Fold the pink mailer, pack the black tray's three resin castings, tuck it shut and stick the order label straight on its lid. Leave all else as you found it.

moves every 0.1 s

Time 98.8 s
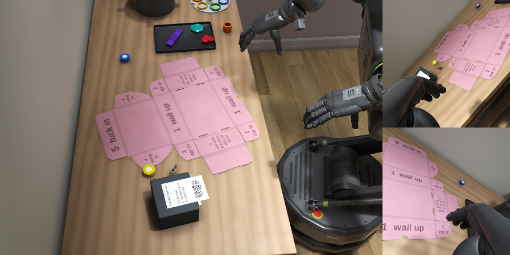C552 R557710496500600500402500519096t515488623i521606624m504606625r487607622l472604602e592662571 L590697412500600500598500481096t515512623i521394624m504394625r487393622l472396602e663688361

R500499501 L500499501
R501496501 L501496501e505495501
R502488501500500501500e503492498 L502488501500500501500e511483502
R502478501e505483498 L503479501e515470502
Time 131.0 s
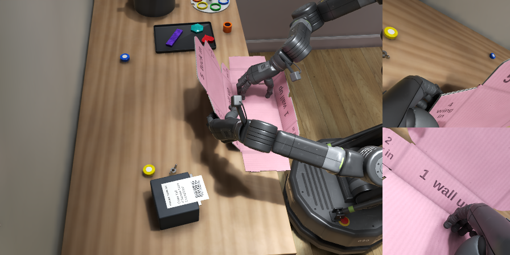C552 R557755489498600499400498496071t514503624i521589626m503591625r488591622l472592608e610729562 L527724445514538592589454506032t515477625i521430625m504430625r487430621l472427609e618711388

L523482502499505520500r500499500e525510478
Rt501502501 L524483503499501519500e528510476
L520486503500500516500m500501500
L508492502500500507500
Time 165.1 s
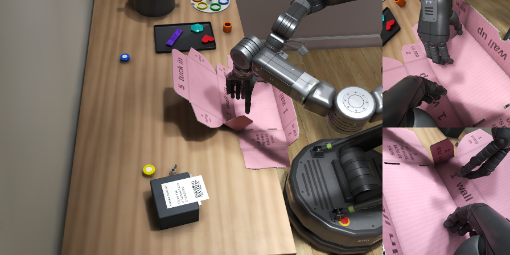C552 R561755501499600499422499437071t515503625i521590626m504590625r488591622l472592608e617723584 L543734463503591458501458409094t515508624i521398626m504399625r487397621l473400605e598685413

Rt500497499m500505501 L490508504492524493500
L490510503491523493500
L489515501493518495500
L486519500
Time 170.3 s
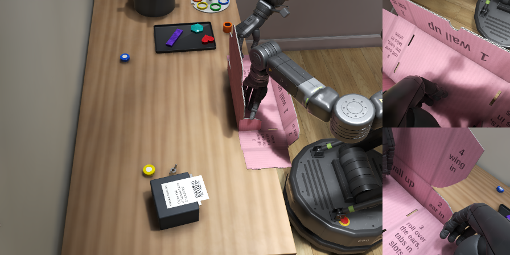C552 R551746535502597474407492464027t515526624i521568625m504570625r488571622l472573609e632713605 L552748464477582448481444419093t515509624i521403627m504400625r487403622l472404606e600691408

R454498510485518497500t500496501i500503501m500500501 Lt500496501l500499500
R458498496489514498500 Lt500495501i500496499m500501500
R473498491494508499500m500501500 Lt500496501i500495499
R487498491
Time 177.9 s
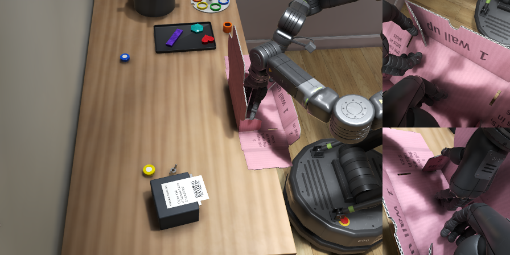C552 R568748497508599507421511440029t514526624i521570625m504570625r488571622l472573609e611722577 L552748464477582448482444419091t515508624i520405627m504400625r487403622l472403606e600691408

R508503496498504502500t501500500 Lt500495501i501494498m499500500
Lt500497501m500499500
R500501499t501498500
hold
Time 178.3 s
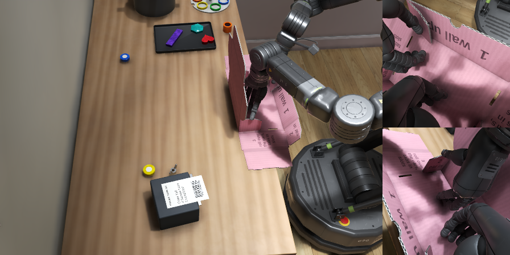C552 R569748496507600505419509441029t515526624i521570625m504570625r488571622l472573609e613723577 L552748464477582448482444419091t515509624i520405627m504400625r487403622l472403606e600691408

Rt501498500
Rt501497501
hold
R499497501500500501500
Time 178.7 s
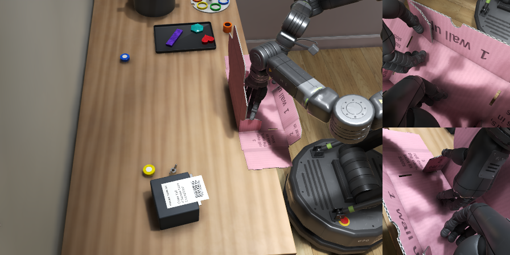C552 R569748496507600505420509441031t516524624i521570625m504570625r488571622l472573609e613723577 L552748464477582448482444419091t515509624i520405627m504400625r487403622l472403606e600691408

R494484509496499505500
R487469517492498510500
R477462522490494513500t500499500
R471466520490491512500
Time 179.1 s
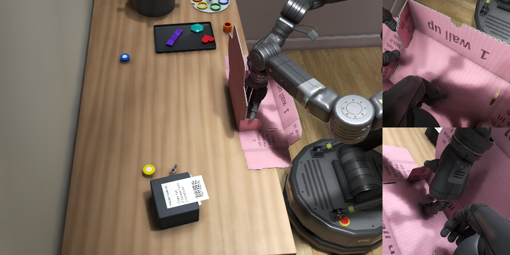C552 R563738502494600496423493437033t516522625i521570625m504570625r488571622l472573609e615721584 L552748464477582448482444419091t515509624i520405627m504400625r487403622l472403606e600691408

R477478513494493508500t499500500
R489490505t499501500
L500507496498501500500
R500499499500500500500
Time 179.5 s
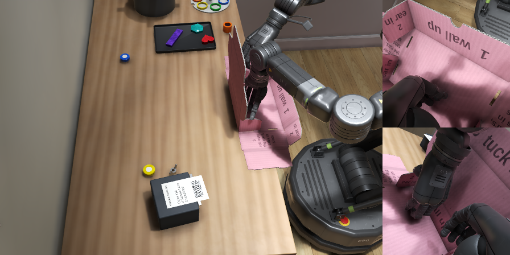C552 R558734505490599491426487434032t515523625i521570625m504570625r488571622l472573609e616718588 L552748464476582448481444420091t515509624i520405627m504401625r487403622l472403606e600691408

hold
R500500499 Li501493498
hold
hold
R510499510501497500500t500495500i500505500m500505500r500505500l500505500 Lt500497501
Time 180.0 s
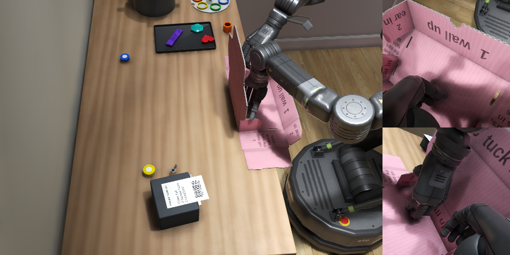C552 R558734505490599491426487434032t515523625i521570625m504570625r488571622l472573609e616718588 L552748464476582448481444420091t515509624i519405627m504401625r487403622l472403606e600691408

R521499523501493499500t500490500i500510500m500510500r500510500l500510500
R531498535502490498500t500485500i500515500m500515500r500513500l500515500 L500507496497500500500
R536498540502488498500t500482500i500517500m500517500r500515500l500516498e535478545 Lt499496501
R538498542502487498500t500485500i500515500m500515500r500515500l500512497
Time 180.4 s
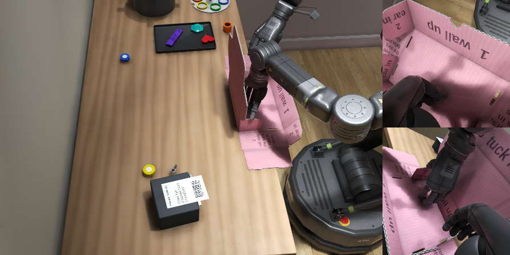C552 R568733516492599492434489426061t515509625i521585625m504585625r488584622l472589609e626713601 L552748464476582447481443420090t516509624i520405627m504401625r487403622l472403606e600691409

R538500542502487498500i500509500
R537510538498485499500
R536522534494483502500l500503499
R531533527490483504500
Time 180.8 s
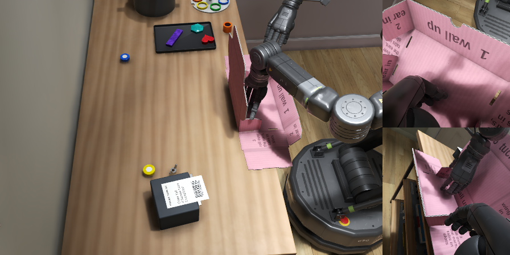C552 R583737531494599489450487414079t515500625i521594625m504594625r488595622l473593608e645701617 L552748464476582447481443420090t515508624i519405627m504401625r487403622l472403606e600691409

R525537521488483506500 Lt500498501
R517544515488486506500e527494507
R509550509488490506500e519519498 Li502492498
R504557502488493504500e514542489
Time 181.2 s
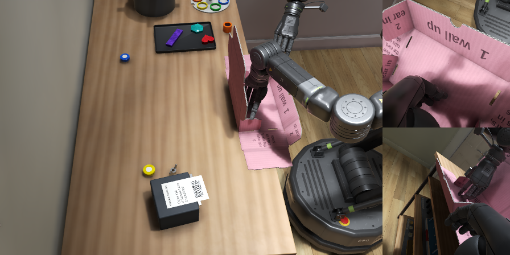C552 R591753538490595472468470410079t515500625i521594625m504594625r488595622l472596607e657697621 L552748464476582447482443420090t515508624i519405627m504400625r487403622l472403606e600691408

R500559498488494504500e512553482
R498559496488495504500 Lt500499500
R497558496489495504500
R491554496490496503500
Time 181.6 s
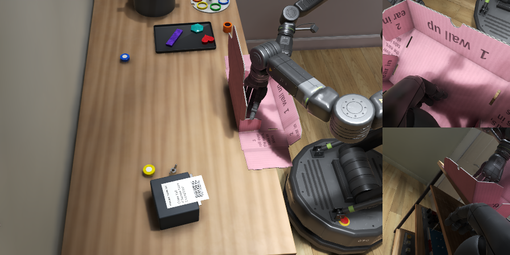C552 R590776536489589456476454414079t515500625i521594625m504594625r488595622l472596607e662718612 L552748464476582448481443420091t515509624i519405627m504400625r487403622l472403606e600691408

R480545494491497503500
R467527492492499503500
R457506490493501503500e470522473
R463483492495502502500
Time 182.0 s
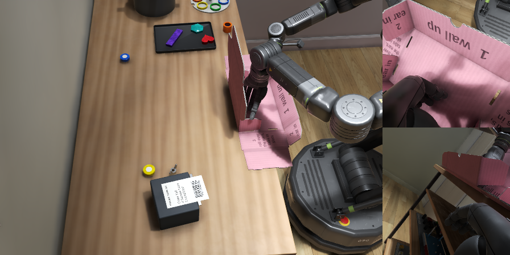C552 R579788533486582445480443420079t515500625i521594625m504594625r488595622l472596607e656734599 L552748464476582448481443420091t515509624i520405627m504400625r487403622l472403606e600691408

R480467496
R494459499501501500500
R500458500504500499500
R500460500506499498500
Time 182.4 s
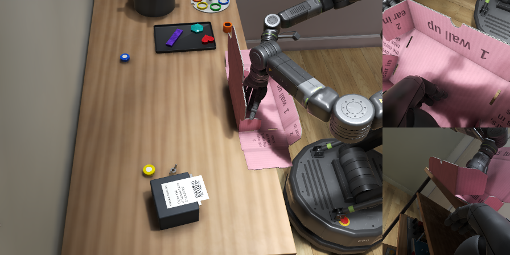C552 R574774533485582445479443420079t515500625i521594625m504594625r488595622l472596607e653729603 L552748464476582448481443420092t515509624i520404627m504400625r487403622l472403606e600691408

R499460500507499498500e492471521
R497459501508501498500
R497460503510504497500
R496462503510508496500
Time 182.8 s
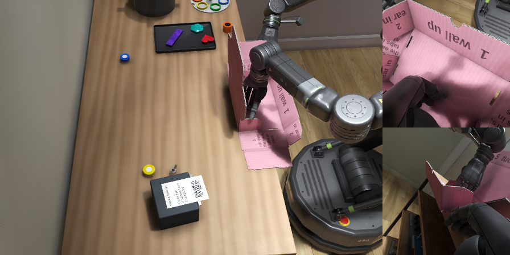C552 R574759534487588455476453415079t515500625i521594625m504593625r488595622l472596607e650717611 L552748464476582448481443420092t515509624i520405627m504400625r487403622l472403606e600691408

R496465502509512495500m501502500
R495468500506516495500
R495471499505519495500m501502500
R497476497503520495500
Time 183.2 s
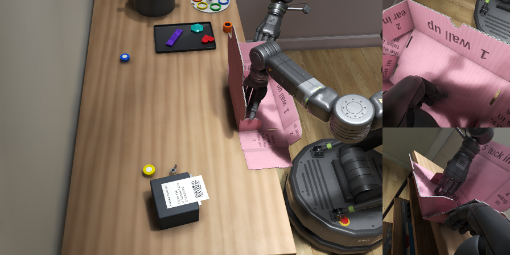C552 R572747535486593467457464417079t515500625i521594625m505594626r488595622l472596607e649705617 L552748464476582448481443420092t515509624i520405627m504400625r487403622l472403606e600691408

R499481494500521495500m500502499
R500486492498521495500
R500487490498521495500m499500500
R500492490498521496500
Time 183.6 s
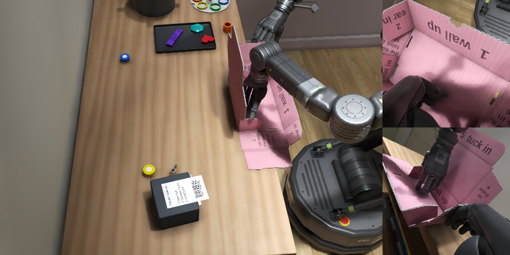C552 R572741533483594471434467432080t515500625i521594625m504596625r488595622l472596607e649699619 L552748464476582448481443420092t515509624i520405627m504400625r487403622l472403606e600691408

R502499489498522497500
R503504488497523498500m500499500
R504505487497523499500
R504505484498523500500
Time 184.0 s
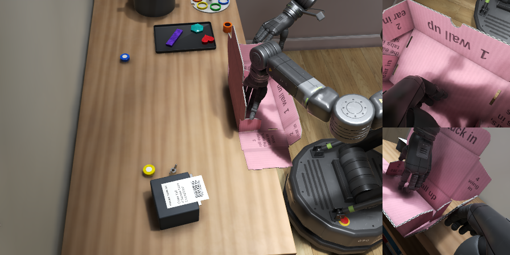C552 R573741529477594473417467456079t515500625i521594625m504595625r488595622l472596607e651709616 L552748464476582448481443420092t515509624i520405627m504400625r487403622l472403606e600691408

R504505480499524501500
R504504477499523502500
R505503477498523502500
R506502477498523503500
